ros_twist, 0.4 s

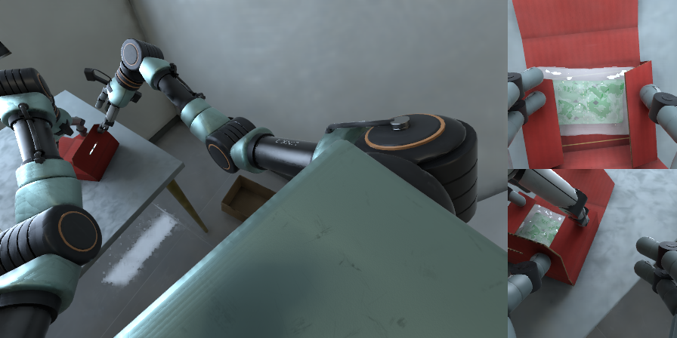R 727 -23 871, 34 68 -64, 89 -45 0, 75, tips 0 -46 145, 12 46 147, -12 46 147. L 721 93 838, 30 17 -94, 53 -85 1, 85, tips 0 51 145, 12 -50 147, -12 -50 146. Base. Camera 104 -46 1336, 37 -34 -87, -68 -74 0

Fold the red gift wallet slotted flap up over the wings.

right_twist: {linear: {x: 0.000, y: 0.000, z: 0.000}, angular: {x: 0.00, y: 0.00, z: 0.00}}
right_gripper: {position: 0.075}
right_thumb: {thumb_x: 0.000, thumb_y: -0.001, thumb_z: 0.002}
right_index: {index_x: 0.000, index_y: 0.000, index_z: 0.000}
right_middle: {middle_x: 0.000, middle_y: 0.000, middle_z: 0.000}
left_twist: {linear: {x: 0.003, y: -0.003, z: -0.007}, angular: {x: 0.11, y: 0.09, z: 0.00}}
left_gripper: {position: 0.086}
left_thumb: {thumb_x: 0.000, thumb_y: 0.018, thumb_z: 0.000}
left_index: {index_x: 0.000, index_y: -0.020, index_z: 0.000}
left_middle: {middle_x: 0.000, middle_y: -0.015, middle_z: 0.000}
cmd_vel: {linear: {x: 0.000, y: 0.000}, angular: {z: 0.000}}
